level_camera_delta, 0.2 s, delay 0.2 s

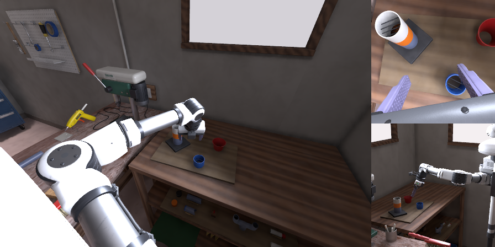R 23 459 539, -1 92 40, 100 1 1, 84. Base. Camera 618, 0 57 82, 100 0 0

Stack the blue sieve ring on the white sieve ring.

R540546444499507500500 B500500500
